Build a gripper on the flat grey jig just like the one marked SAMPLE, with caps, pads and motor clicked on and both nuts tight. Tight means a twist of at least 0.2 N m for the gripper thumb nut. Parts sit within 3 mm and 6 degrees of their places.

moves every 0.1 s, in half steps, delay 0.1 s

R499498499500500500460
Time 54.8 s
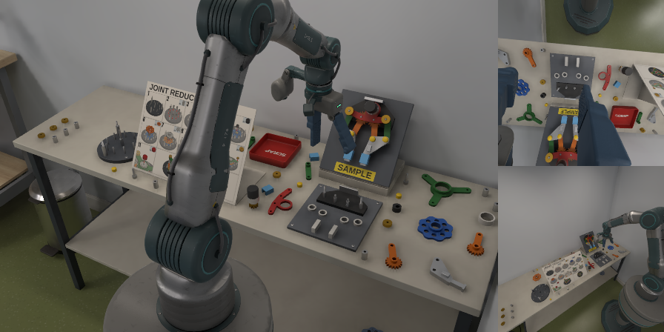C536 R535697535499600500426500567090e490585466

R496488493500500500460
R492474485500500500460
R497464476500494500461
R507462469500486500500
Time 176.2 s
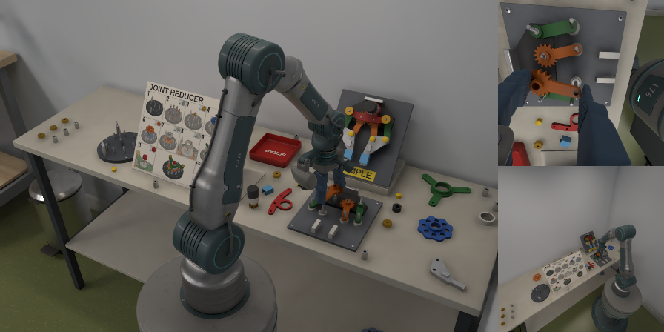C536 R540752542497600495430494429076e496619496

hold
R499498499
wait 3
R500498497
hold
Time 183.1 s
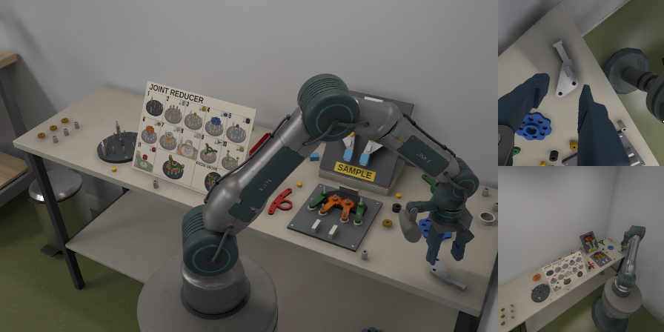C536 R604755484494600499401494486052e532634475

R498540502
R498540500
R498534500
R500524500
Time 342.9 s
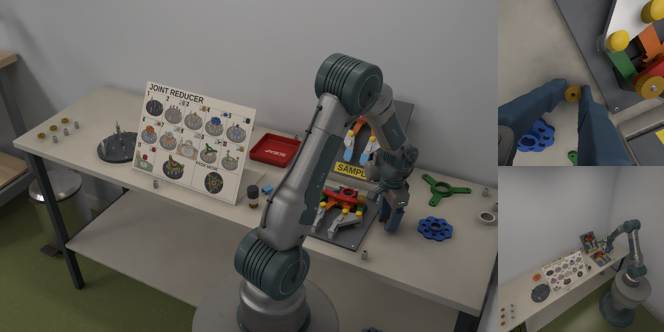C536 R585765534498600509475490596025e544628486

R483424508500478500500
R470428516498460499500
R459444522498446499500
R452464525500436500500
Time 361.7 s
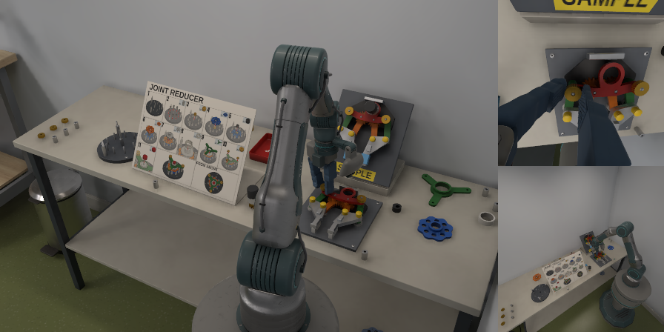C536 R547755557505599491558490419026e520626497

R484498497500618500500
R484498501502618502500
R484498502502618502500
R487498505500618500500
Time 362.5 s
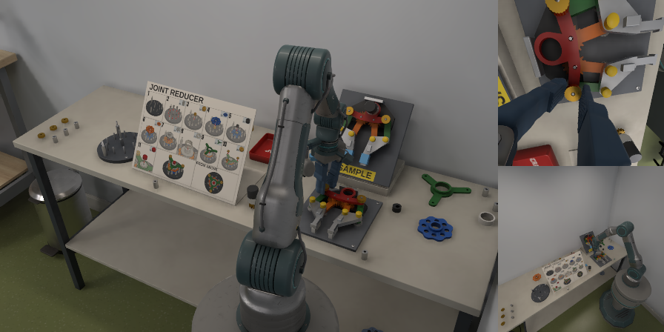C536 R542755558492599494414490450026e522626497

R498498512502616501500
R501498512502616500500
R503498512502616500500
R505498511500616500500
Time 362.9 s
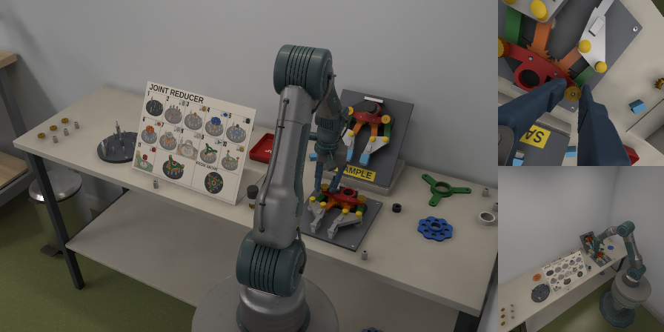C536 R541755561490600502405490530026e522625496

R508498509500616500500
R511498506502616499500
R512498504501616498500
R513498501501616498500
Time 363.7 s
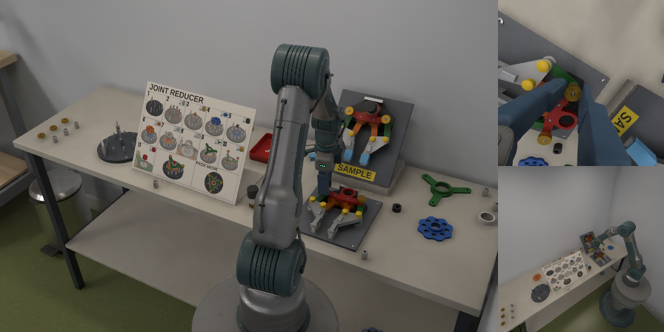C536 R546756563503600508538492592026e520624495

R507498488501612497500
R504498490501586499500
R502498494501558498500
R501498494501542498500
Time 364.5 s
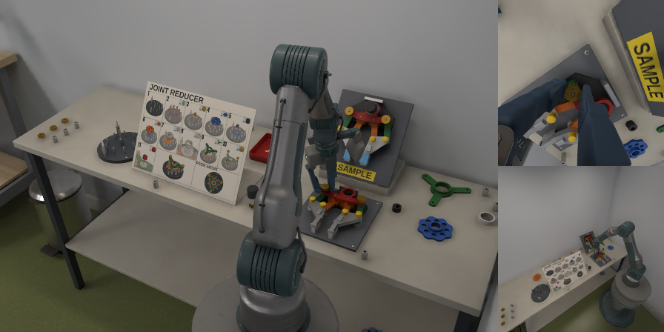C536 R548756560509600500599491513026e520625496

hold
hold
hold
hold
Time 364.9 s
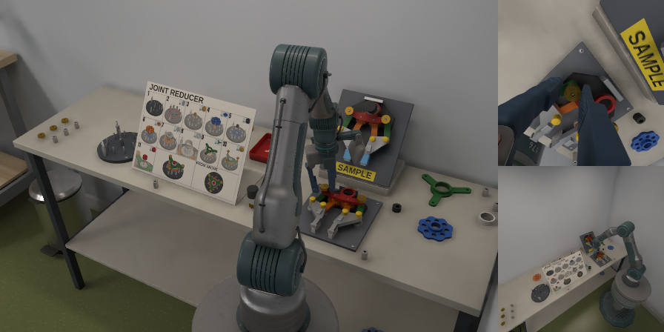C536 R549756560509600499600491502032e519625496

R498498506500452500500
R498498512500406500500
R494498513500384502500
R492496510500382500500
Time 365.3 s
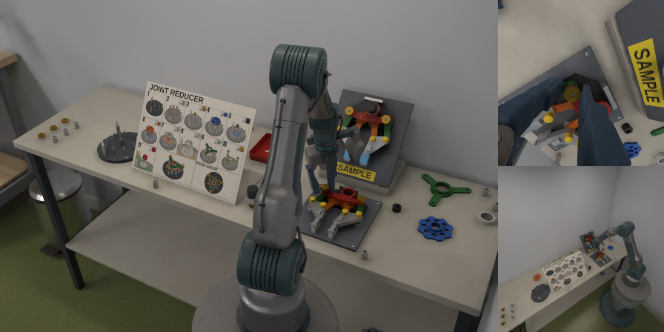C536 R548756562509600503590491542032e520625496

R490496508500382500500
R487496505500384500500
R485498503501384502500
R485498500501384502500
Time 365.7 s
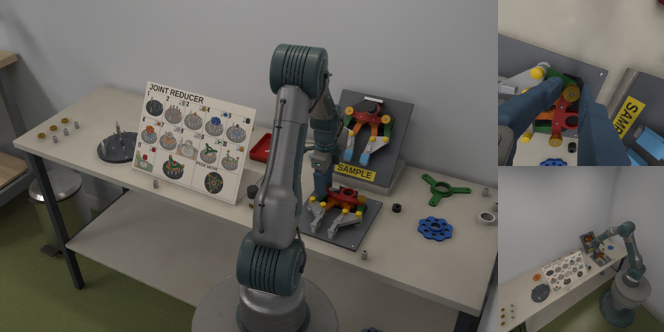C536 R546756564504600508539491592032e520624495

R485498497500384502500
R484498494500384500500
R486496491500384500500
R486496487499382502500
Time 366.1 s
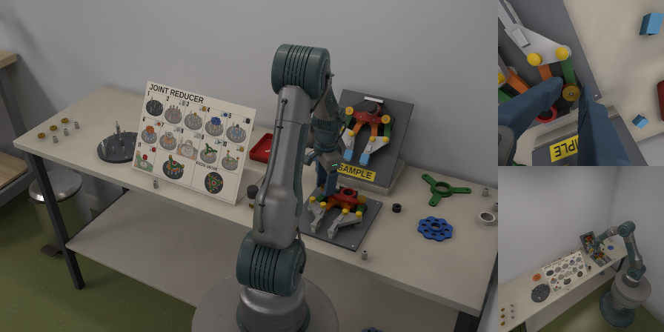C536 R543756564496600508459491591032e521625495

R491498486499382502500
R494498484498384501500
R496498481500384500500
R498498480500384500500
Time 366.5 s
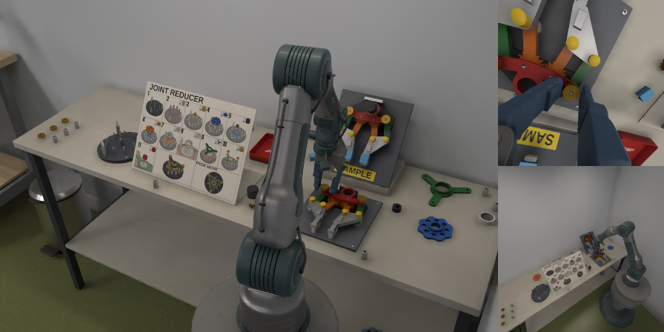C536 R541755561491600502405491530032e522625496

R502498482500384500500
R506496483498384500500
R509498484497384501500
R511498485499384502500
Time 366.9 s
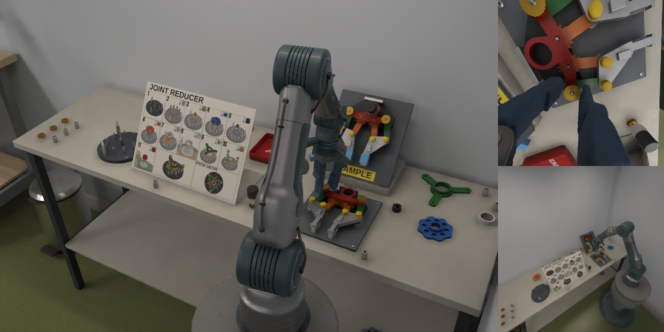C536 R541755558492600495414490451032e521626497

R512498489500384500500
R514496492500384500500
R515496495500384500500
R516496499500384500500
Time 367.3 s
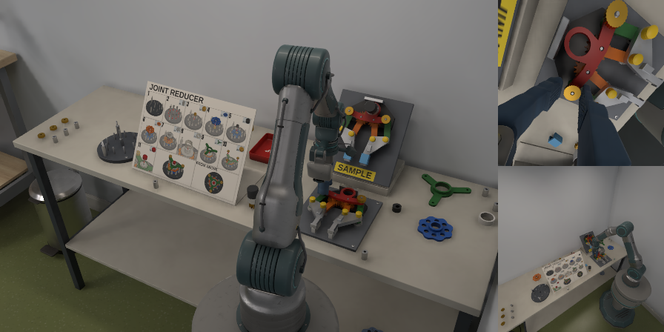C536 R544755556498599490489490401032e521626498

R516498500500384498500
R513498505500384498500
R511498509500384500500
R507496510500392500500
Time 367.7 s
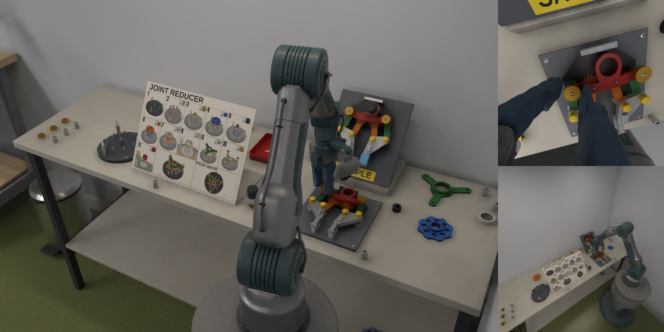C536 R547755557505599491557490419032e520626497

R504496507500430500500
R499496503502472499468
R498498501
hold
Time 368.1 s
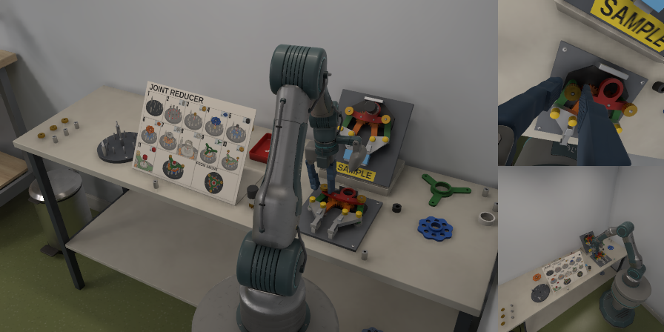C536 R548755558509599495590490459031e520625497

hold
hold
hold
R496498495501548502500
R491498491501594502500
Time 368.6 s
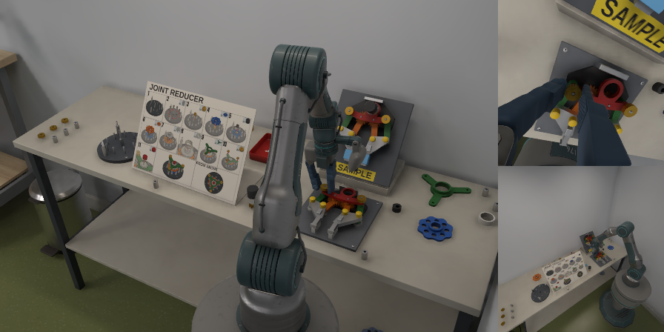C536 R548755558509599495590490459026e519625497

R489498490500618500500
R486498491500620500500
R485498494500620500500
R484498497500618500500
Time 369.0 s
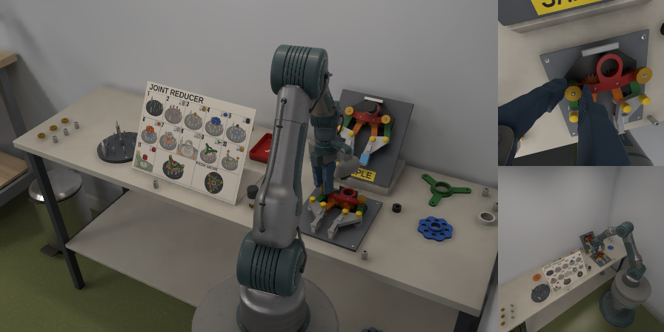C536 R546755557504599490540490409025e520626498

R486498499500618500500
R486498502500618500500
R487498505500618500500
R488498508502616499500
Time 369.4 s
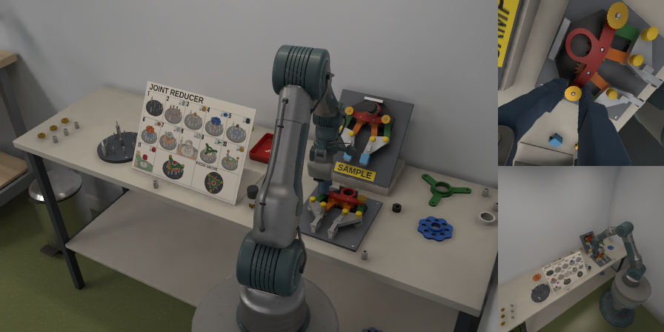C536 R543755557496599490459489409025e521626498

R490498510502616499500
R492498512500616500500
R496498511502616501500
R498498512502616501500
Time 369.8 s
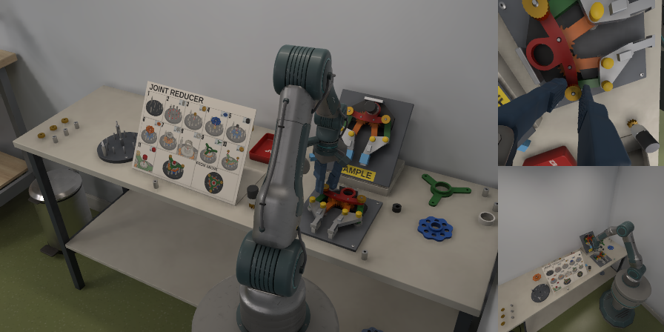C536 R542755559491600496405490469025e522626497

R501498512502616500500
R503498512500616500500
R505498511502616499500
R508498509502616499500
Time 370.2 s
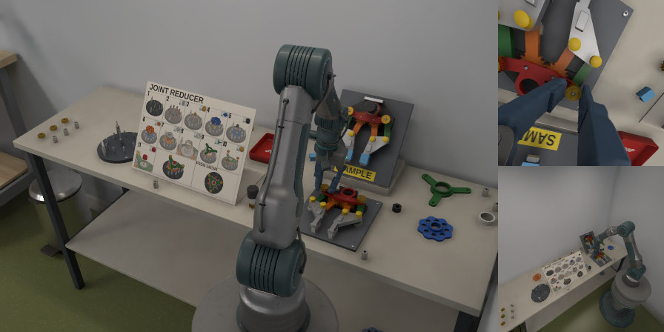C536 R542755562491600503413491549025e522625496

R509498508502616499500
R511498506500616500500
R513498501503616499500
R513498499502616499500
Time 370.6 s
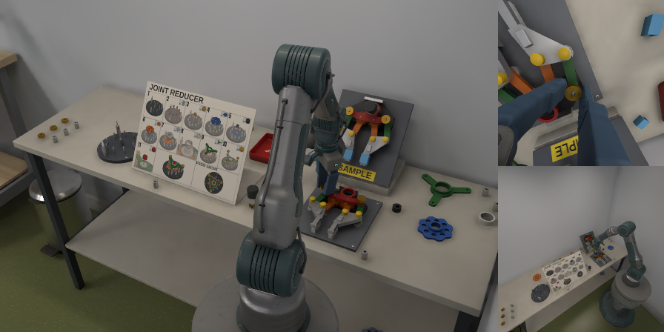C536 R544755563498600508478492597025e521625495

R512498496502616498500
R511498494502616500500
R510498492502616499500
R508498490502616499500
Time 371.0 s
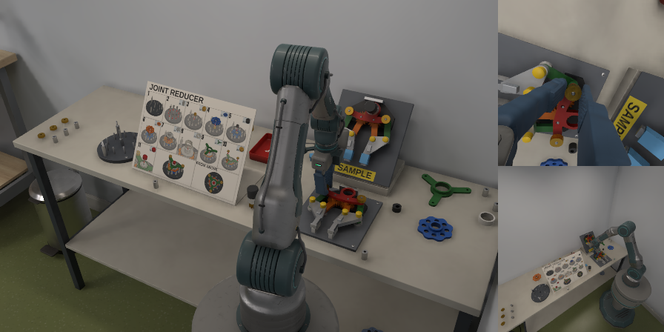C536 R547756562505600506565492576025e520624495

R504498487501616499500
R503498488501610498510
R501498492501570498506
R499498496500528498500
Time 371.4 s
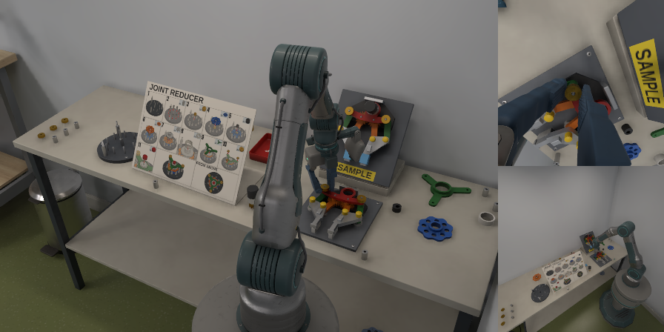C536 R548756560509600501598491515025e520625496

hold
hold
R498498498
hold
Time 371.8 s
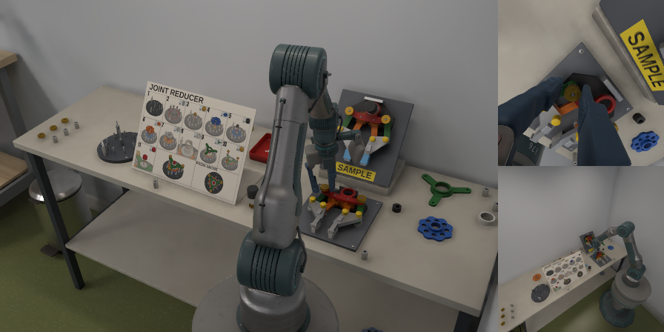C536 R549756560510600500599490502031e519625496

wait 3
R498498504498452500500
R498498510498406500500
R496498512500384502500
R494498511499384502500
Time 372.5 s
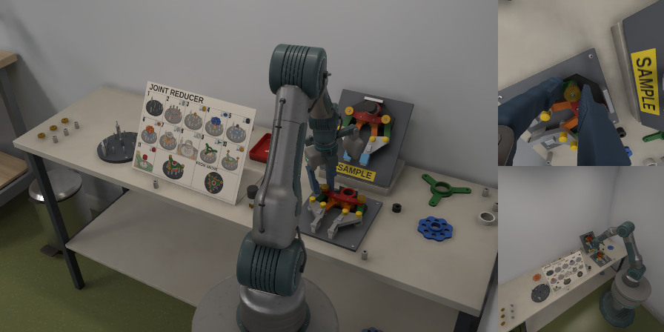C536 R548756562509600503590491543031e519625496

R490496508500384500500
R485496508501382501500
R485496503501382502500
R485498500501384502500
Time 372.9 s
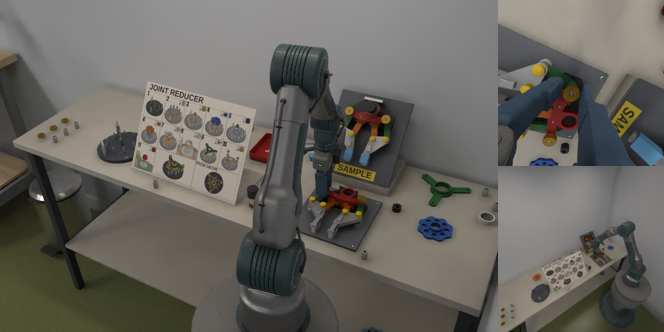C536 R546756564503600508529492595031e520624495

R485498497500384500500
R484498494500384500500
R486498489500384502500
R489498486499384502500
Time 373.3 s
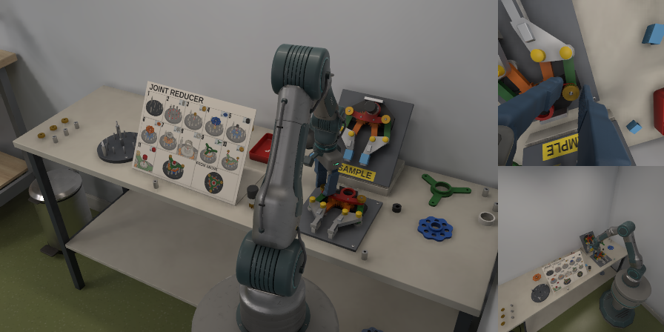C536 R543756563496600507450491586031e521625495

R491496486499382502500
R491496484500382500500
R495498482500384500500
R498498480499384503500
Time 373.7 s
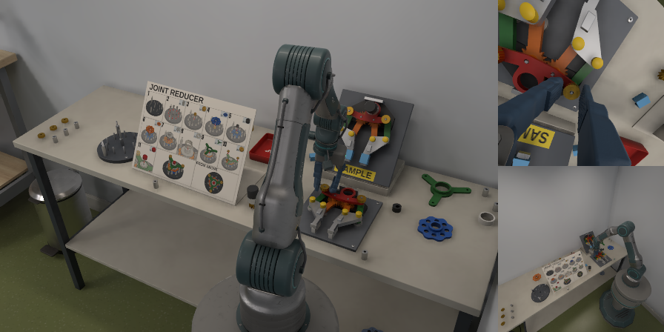C536 R541755561491600501402491520031e521625496

R502498482498384502500
R506498483500384500500
R509498484500384500500
R511496485500384500500
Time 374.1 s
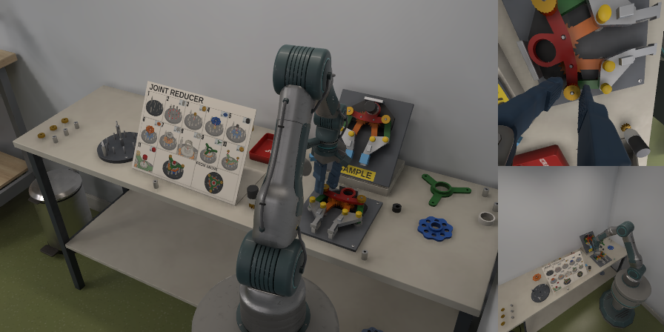C536 R541756558492600494419490442031e522626497

R514496491500384500500
R514496492500384500500
R515498495499384498500
R516498497500384498500
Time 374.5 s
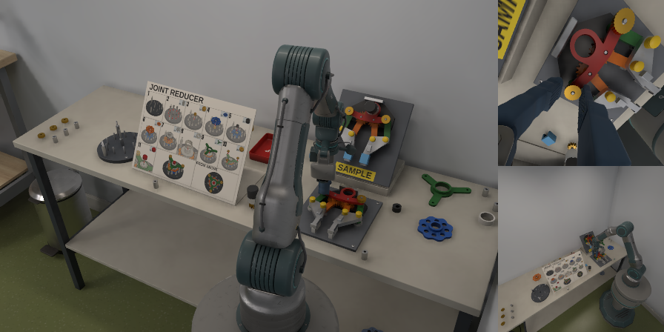C536 R544755556498599490489490401031e521626497

R514498500500384500500
R513496505500384500500
R511496509500384500500
R509498511500392500500
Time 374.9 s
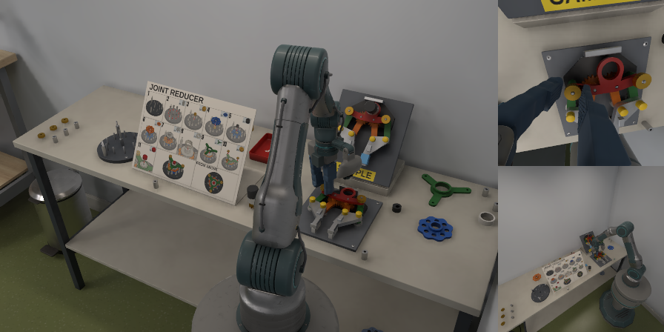C536 R547755557506600492566490425031e520626497

R504498507500430500500
R499498503502472499469
hold
hold
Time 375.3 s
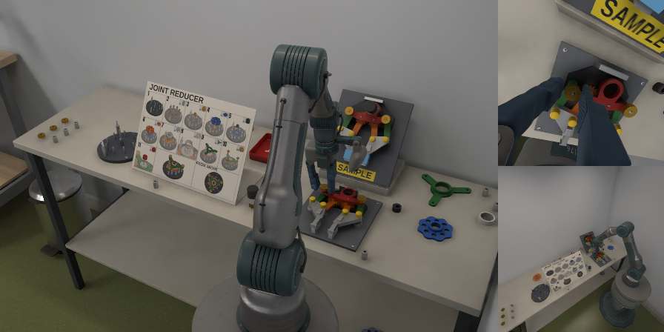C536 R548755558508600495591490459026e520625497

hold
R499498498500502500500
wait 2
R495498494500548500500
R491498489500594500500
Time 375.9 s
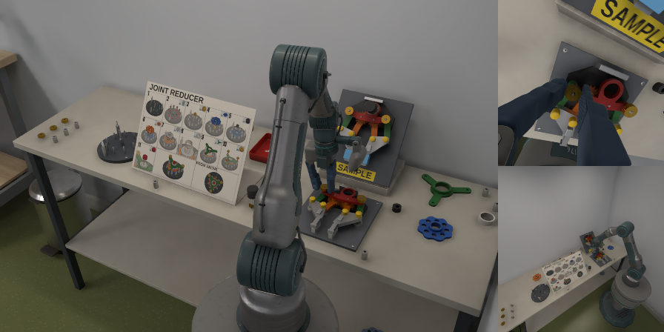C536 R548755558509600495589490456025e520625497

R488498488500616500500
R486498491500618500500
R485498494500618500500
R484498497500618500500
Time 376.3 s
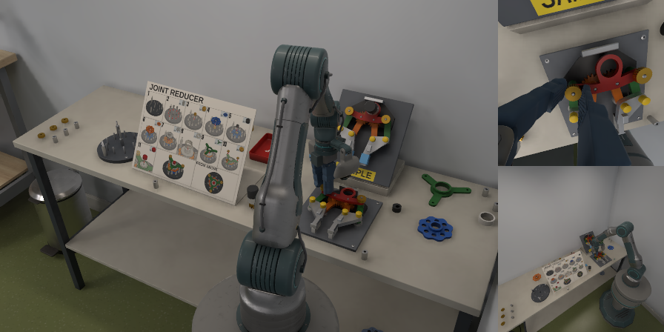C536 R546755557504599490540490409025e520626498

R484498499500618500500
R484498502500620500500
R485498505502618500500
R486498508502618499500
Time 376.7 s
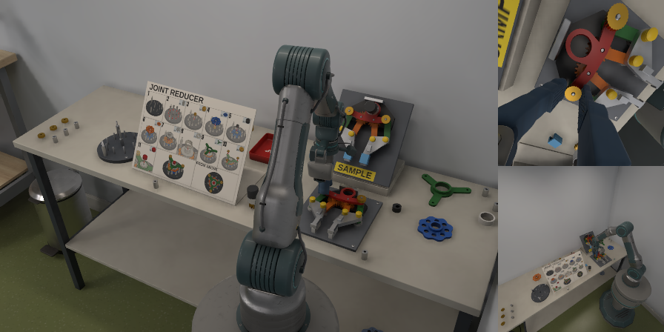C536 R543755557495599491450490414025e521626498

R490498510501616502500
R492498512501618501500
R495498513502618501500
R498498514500616500500
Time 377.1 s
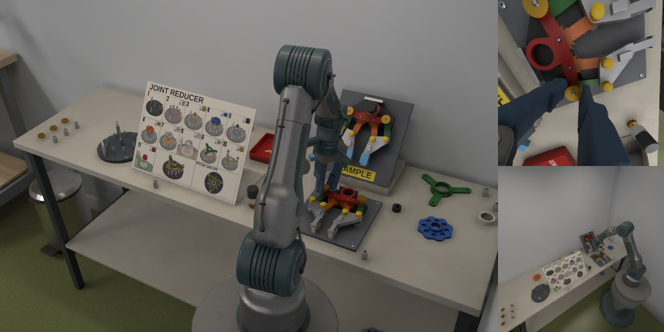C536 R542755559491600497403490480025e522626497

R501498512502616500500
R503498512502616500500
R506498511502616499500
R508498509500616500500
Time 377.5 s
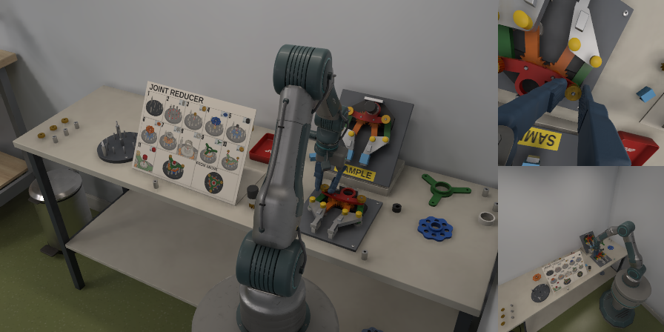C536 R542756562492600504414491550025e522625496

R509498508502616499500
R511498506501616498500
R512498503503616499500
R513498499502616500500
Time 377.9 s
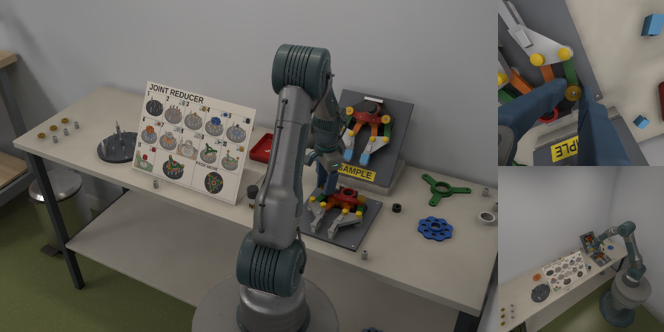C536 R544756563498600508478492597025e521624495

R512498496502616500500
R511498494502616500500
R510498492501616497500
R508498490501616497500
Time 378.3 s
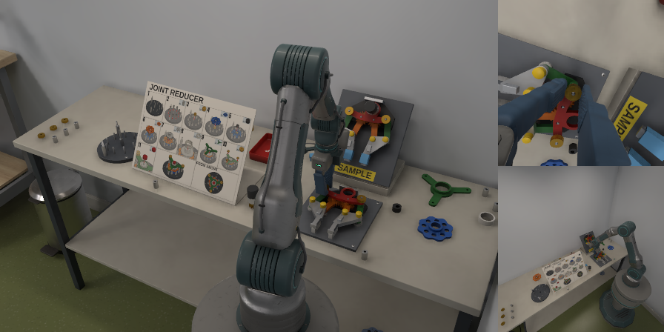C536 R547756563505600507557492582025e520624495

R505498489501616499500
R504498486500610500500
R498498499500490500500
hold
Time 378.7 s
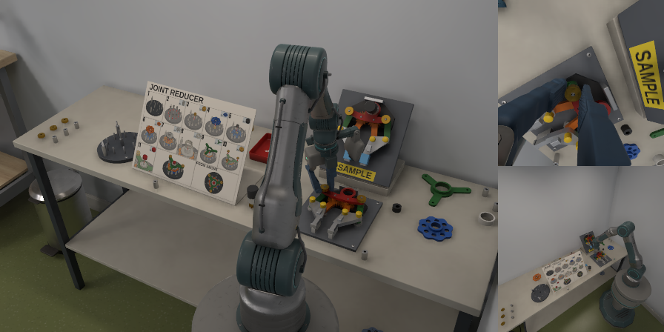C536 R548756561509600501598491516026e520625496

R498498500
hold
hold
R502498494500514500500
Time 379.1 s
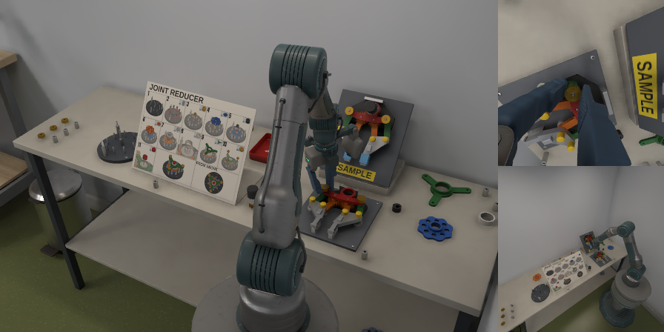C536 R548756561508600503592491538025e519625495

R503498493500528500500
R503498493500536500500
R502498494501534498500
R500498498500492500500
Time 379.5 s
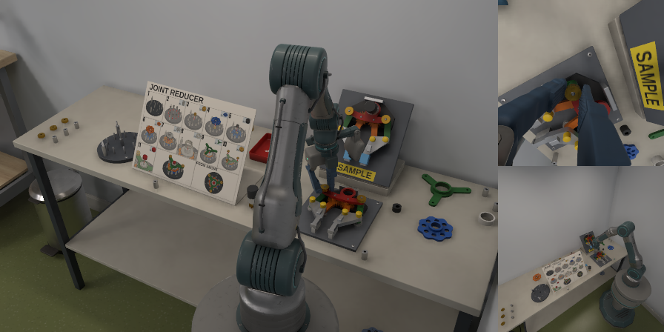C536 R548756561508600501597491524026e520625496

R500498500
hold
hold
hold
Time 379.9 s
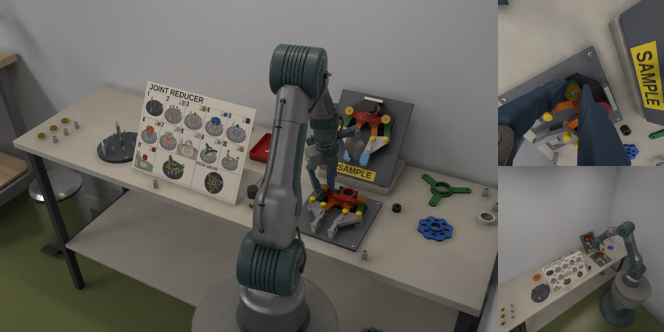C536 R548756561508600501596492527025e520625496

R501498498500500500510
R501498498500500500505
hold
hold
hold
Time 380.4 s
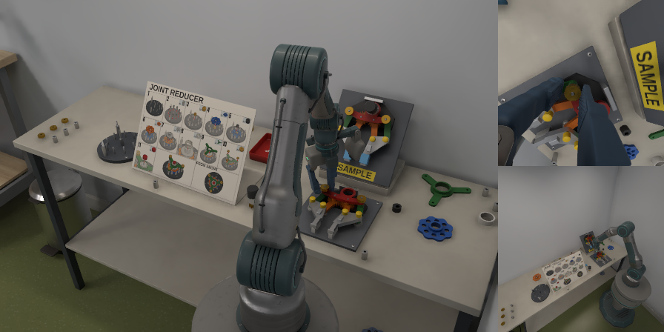C536 R548756561508600501596492527030e520625496

hold
R499496504502470499500
R500496508502442499500
R497496508503426499500
R495498504500430500500
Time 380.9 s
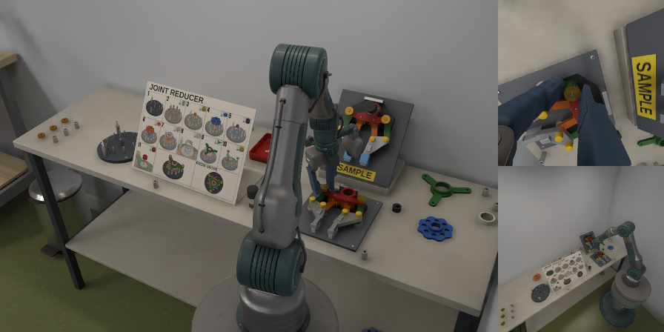C536 R548756562508600504589491545030e520624495

R494498501500456500500
R496498499500482500470
hold
hold
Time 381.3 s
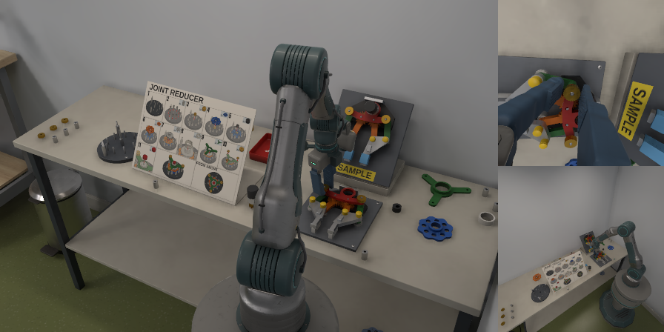C536 R547756563507600506569491572029e520624495

hold
hold
hold
R503496497500518500500
R504496496500532500500
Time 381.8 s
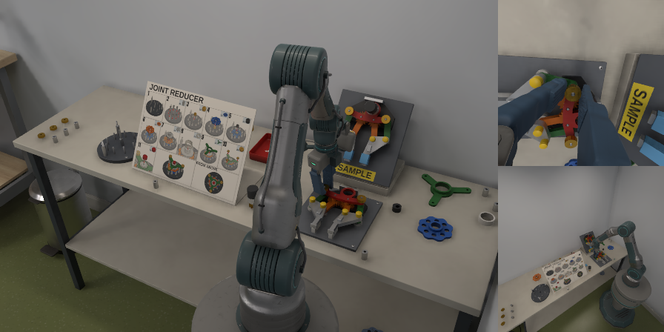C536 R547756562506600506568491572025e520624495

R504496496501540501500
R504496495503540500500
R504498495501532498500
R502498497501522498500
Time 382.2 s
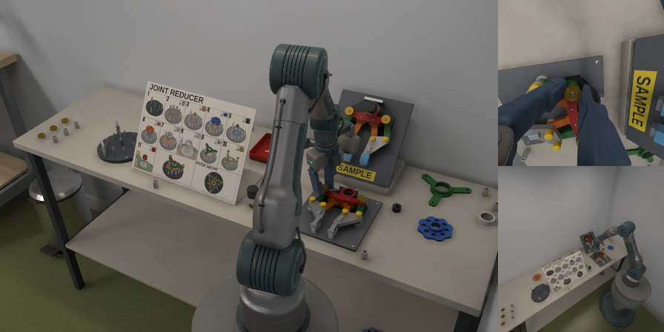C536 R548756562507600505584491554026e520624495

R501498498500516500500
R502498496500514500500
R502498496500514500500
R502498496501516498500
